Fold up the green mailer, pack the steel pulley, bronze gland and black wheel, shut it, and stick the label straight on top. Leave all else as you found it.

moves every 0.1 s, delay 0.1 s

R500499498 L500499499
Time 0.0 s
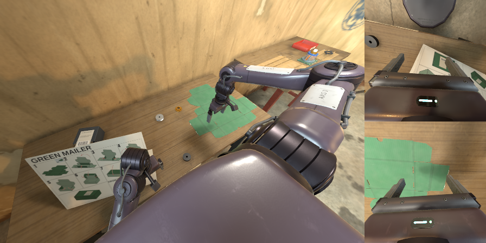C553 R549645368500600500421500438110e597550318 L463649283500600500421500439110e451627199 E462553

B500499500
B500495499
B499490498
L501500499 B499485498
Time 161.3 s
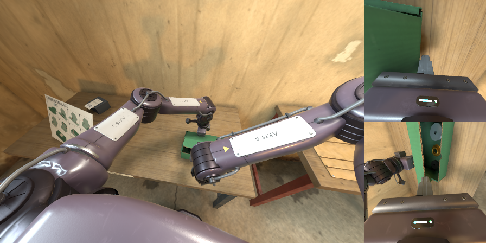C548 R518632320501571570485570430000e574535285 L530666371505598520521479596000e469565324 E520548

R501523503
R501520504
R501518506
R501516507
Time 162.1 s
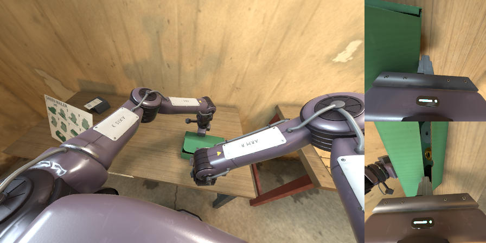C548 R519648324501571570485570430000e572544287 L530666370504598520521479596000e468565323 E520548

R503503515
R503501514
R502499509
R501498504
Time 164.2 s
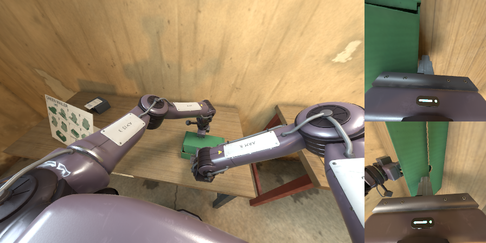C548 R520655329501572570485569429000e574550288 L530673371504598517521482596000e474570321 E520548

R500481497497500501500
R499465494492500502500
R499462497485501503500e519472490
R498470502480501504500e518475489
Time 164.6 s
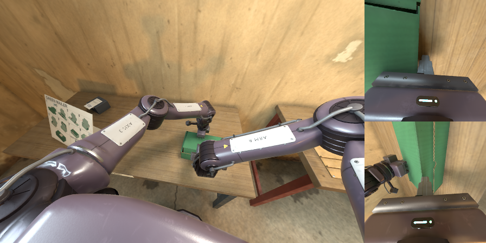C548 R520646327500578563483562423000e578545285 L530674371504598518521482596000e473570321 E520548

R502487512480500505500e514488492
R508506519483500505500 L499498500
R512519513489500503500 L498477499
R512525501495500501500 L497453498501500499528
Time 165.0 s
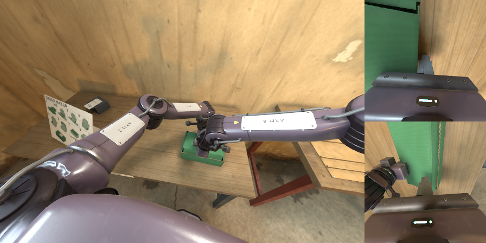C548 R522644333494592539479538410000e584539282 L530673371504598519521481596000e472570321 E520548

R510526495 L493440496501500498500e474464512
R508525495500500500500 L485442493500500498500e469464509
R506524496 L472451491499499495500
R504520499 L461461490499497493500
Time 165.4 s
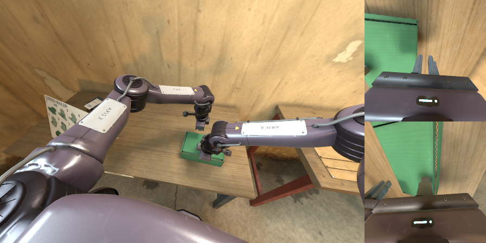C548 R526655332494593537479535409000e586546282 L525649369508598520520479596022e460556326 E520548

R501512500 L454466490498496492500
R500504500 L456470490498497492500
L473481493499499495500
L491494497499500498500
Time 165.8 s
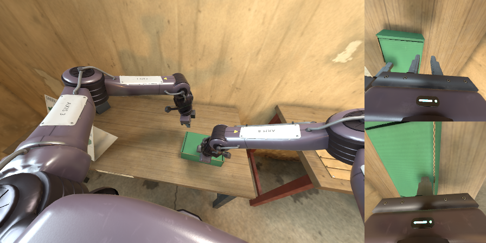C548 R527659332494593537479535409000e586550282 L507635365518597519513478597028e431549325 E520548

hold
hold
L501499499
R500501499500500500500
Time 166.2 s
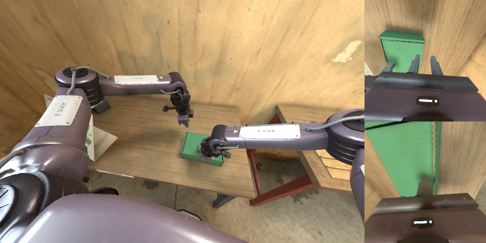C548 R527659332494593536479535408000e586550282 L506635365519597518514479597028e427549324 E520548

hold
L500499500
hold
L500499499
hold
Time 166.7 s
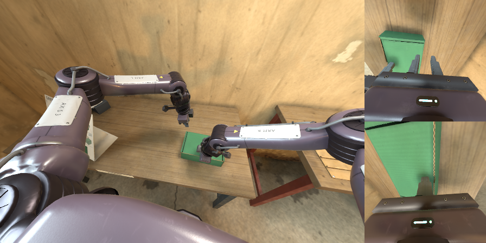C548 R527659332494593536479534408000e586550282 L507634365519597518513479597028e428549324 E520548

hold
R500490499 L496481510507510490522
R504479499500500500528 L491462520514520481500
R524476500499501501500e522482486 L487453523516524477500
R547480500498502503500e536482476 L488453521516525477500e453502472
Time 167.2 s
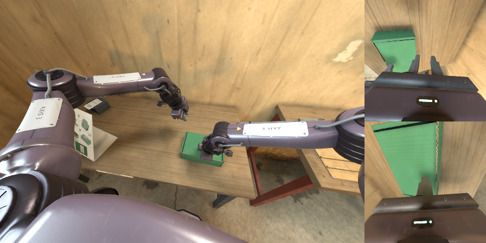C548 R528654331494593536479534408000e587547281 L504624370540588525526463589029e415548319 E520548

R560483500497502504500 L490453521516525477500e464502475
R563484501497501504500e542497465 L492453521516525477500
R561484501497501503500e537501465 L490453520516525477500
R560484501497502503500e528496468 L487452520516524477500
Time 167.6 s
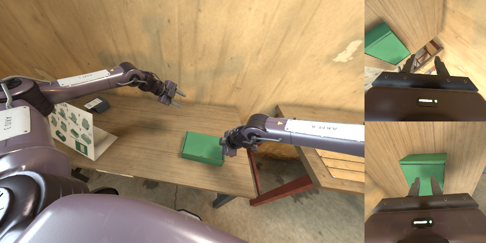C548 R554646333490594532475529408028e605541268 L499603381576562521538432563050e398549308 E520548

R558484501497502503500 L485454518516524477500
R559482501497502503500 L486457515515523479500
R559483501497502503500 L492473508509515487500
R560484501497502503500e511502482
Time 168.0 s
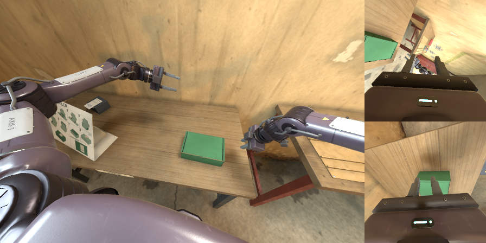C548 R581638334486595528471523407028e617539253 L493584389595532502529410533050e399551308 E520548

R561484500497502503500
R560483499497502503500
R559483500497501503500e500502501 L500499498
R554484501497501503500e497504508
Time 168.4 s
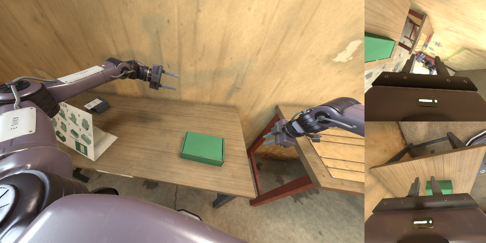C548 R607631335482595524468517407028e620539246 L493583389595530500529410532050e399551309 E520548

R532491501
R509497500
R500499498
hold
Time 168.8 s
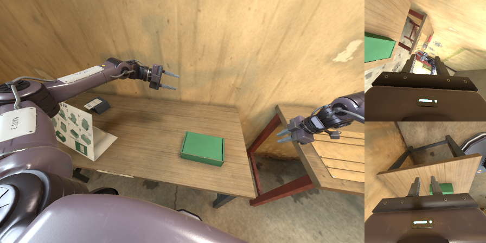C548 R619628335480595522467514407028e620540247 L493584389595530500529410532050e399551309 E520548

hold
hold
L501500499
L501500499
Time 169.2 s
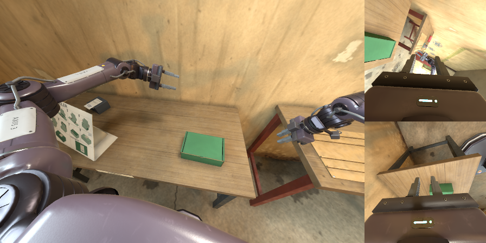C548 R619628335480596522467515407028e620539247 L493584389595530500529410532050e400551309 E520548

hold
hold
hold
B500503500
B500508501
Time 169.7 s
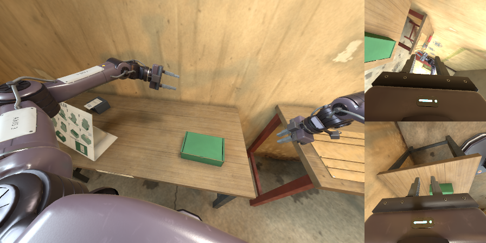C548 R619628335480596522467515407028e620539247 L493584389595530500529410532050e400551309 E520548

B500513502
B500519503
B500524504
B500529505
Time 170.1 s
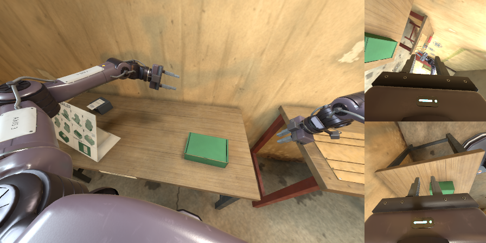C548 R618629335480595522467515407028e621539247 L493584389595530500529410532050e400551309 E520548

B500534506
B500539506
B500543507
B500547508
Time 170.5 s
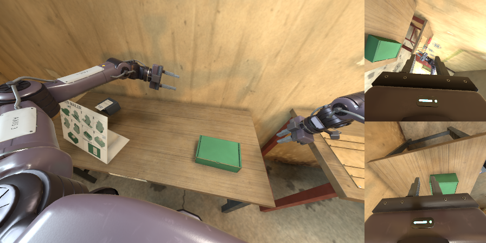C548 R619628335480595522467515407028e622539246 L493584389595530500529410532050e402551309 E520548

B500550508
B500553508
B500557509
B500559510
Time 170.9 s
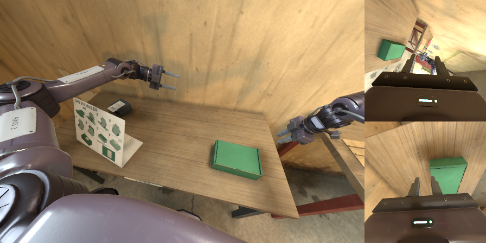C548 R619628335480596522467514407028e623539246 L493584389595530500529410532050e403551309 E520548

B500561510
B500563510
B500564510
B500565511
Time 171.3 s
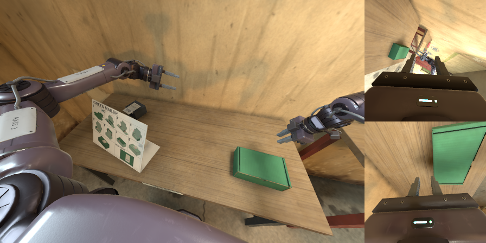C548 R619628335480596522467514407028e623539245 L493584389595530500529410532050e403551308 E520548

B500565511
B500565511
B500564510
B500563510
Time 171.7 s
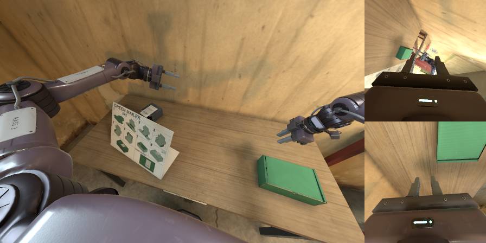C548 R619628335480596522467514407028e624539245 L493584389595530500529410532050e404551308 E520548

L501499498 B500562510
B500560510
B500557509
B500554509
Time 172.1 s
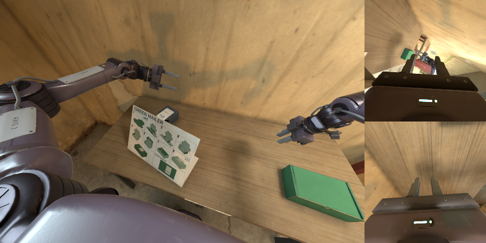C548 R619628335480596522467514407028e624539245 L493584389595530500528410532050e403551308 E520548

B500551508
B500548507
B500544507
B500539507
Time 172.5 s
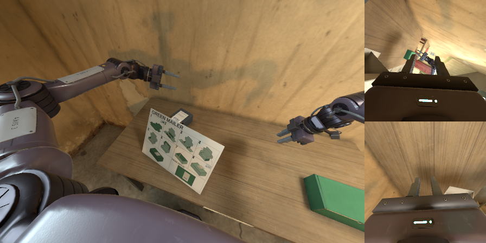C548 R619628335480596522467515407028e623539246 L493584389595530500528410532050e403551308 E520548

B500535506
B500530505
B500525504
B501519503
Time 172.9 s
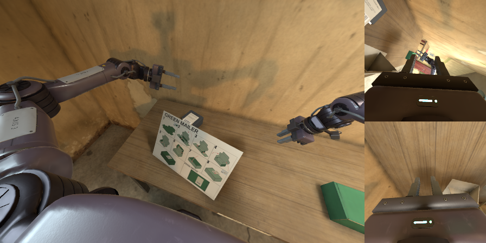C548 R619628335480596522467515407028e622539246 L493584389595530500528410532050e402551309 E520548

B501514502
B500509501
B500504501
hold
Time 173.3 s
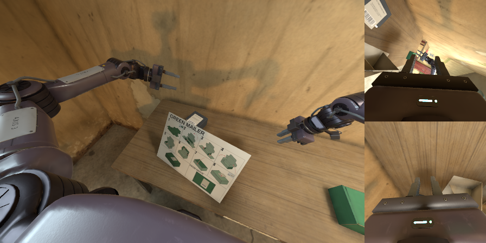C548 R619628335480596522467514407028e621539247 L493584389595530500529410532050e401551309 E520548

hold
hold
hold
hold
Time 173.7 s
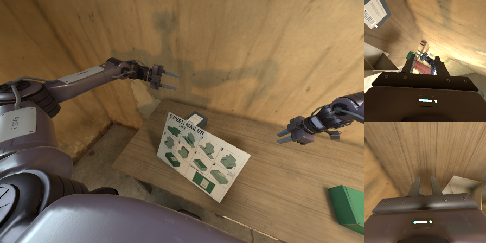C548 R619628335480596522467515407028e620539247 L493584389595530500529410532050e399551309 E520548

hold
hold
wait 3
L498523500
L496547501
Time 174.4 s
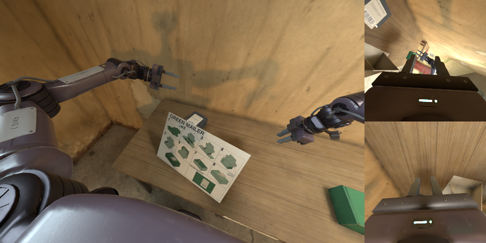C548 R619628335480596522467515407028e620539247 L493584389595530500529410532050e400551309 E520548

L495557502500501500500
L495555503
L496554501
L496553500501500500500
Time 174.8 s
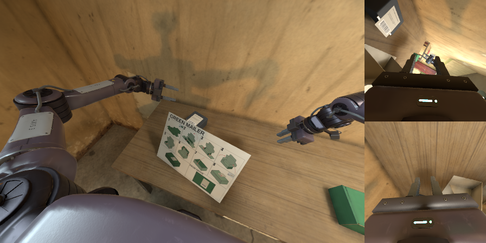C548 R619628335480596522467514407028e620539247 L491606390595530499529410532050e404559312 E520548

L498550497
L500548495
L503545492500500500500
L506542491
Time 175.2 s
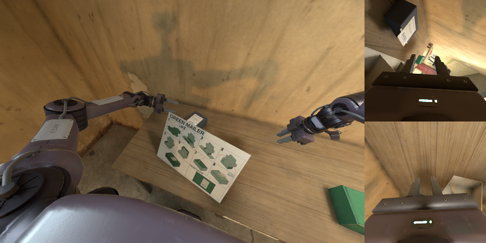C548 R619628335480596522467515407028e620539247 L490630390595530499529410531050e410570314 E520548

L509539490
L512534491
L517527494
L520520496
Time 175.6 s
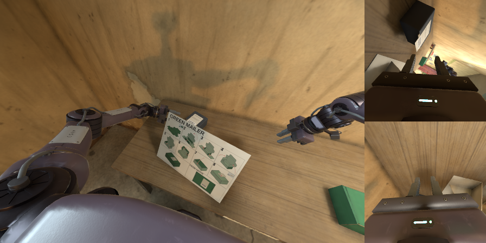C548 R619628335480596522467515407028e620539247 L494647386595530499529409531050e417581315 E520548

L514510498
hold
L499499499
hold
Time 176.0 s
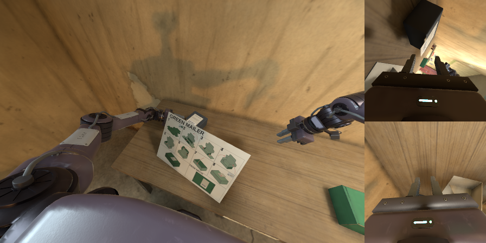C548 R619628335480596522467514407028e620539247 L500653386595530499529409531050e423585315 E520548

L501499499
L510503500
L518507500
L520507499
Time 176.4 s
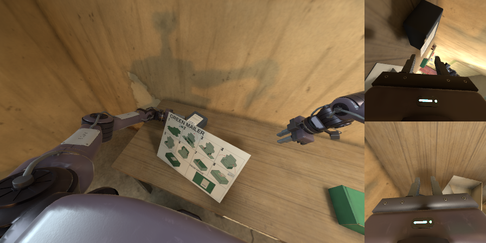C548 R619628335480596522467515407028e620539247 L501654386595530499529409531050e425586316 E520548

L518505499
L516504498
L514503497501500500460
L508501498501500500460
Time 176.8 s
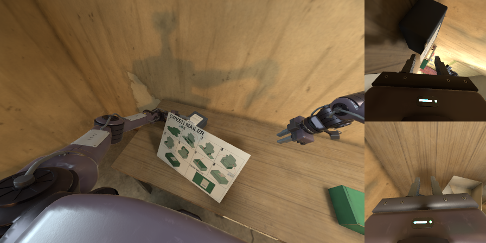C548 R619628335480596522467514407028e620539247 L510657386595530499529409531050e432589316 E520548

L503499498500500500460
L500499498
hold
L499498498500500500464
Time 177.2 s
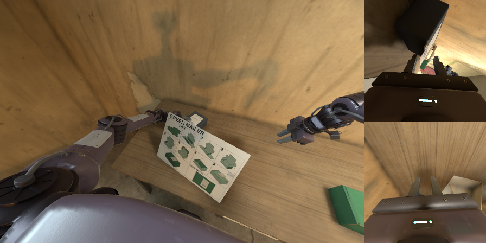C548 R619628335480596522467515407028e620539247 L512658386595530499529409531036e435589316 E520548

L499498498
hold
hold
hold
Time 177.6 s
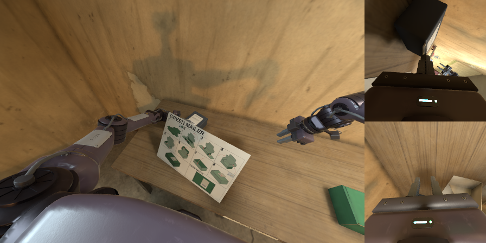C548 R619628335480596522467515407028e620539247 L512657387595530499529409530000e435589317 E520548

L499500497
L500492498
L500482499
L501474500
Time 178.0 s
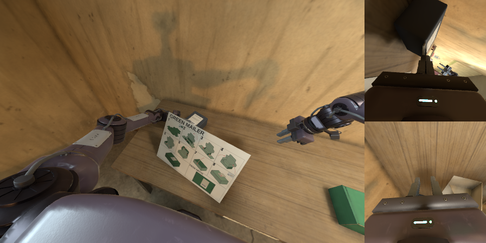C548 R619628335480596522467514407028e620539247 L512656387595530499529409531000e433588316 E520548

L502472501
L502470503
L502467506
L500464515
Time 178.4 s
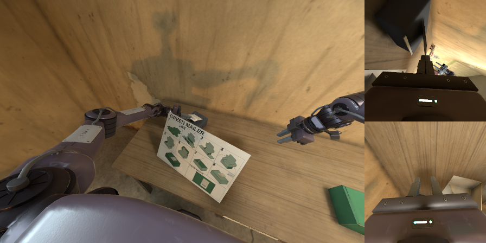C548 R619628335480596522467515407028e620539247 L513645388595530499529409531000e426581318 E520548

L498460523
L498457530
L497455532
L497449523
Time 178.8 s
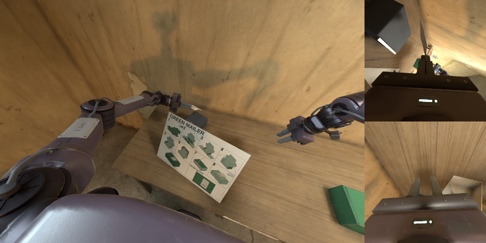C548 R619628335480596522467515407028e620539247 L513628398595530499529409531000e429573322 E520548

L496444511
L496441504
L495441501
L496441500
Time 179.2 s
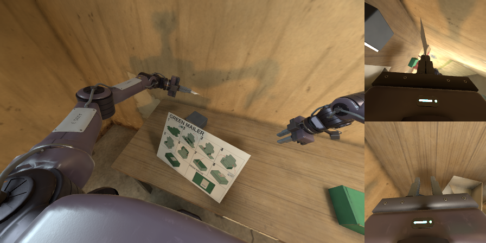C548 R619628335480596522467514407028e620539246 L511604406595530499529409531000e429562324 E520548

L497445500
L499467500
L500489499
hold
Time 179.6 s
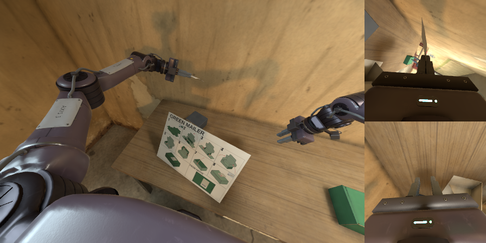C548 R619628335480596522467515407028e620539247 L510583407595530499529409531000e426552324 E520548

hold
hold
hold
L499500496
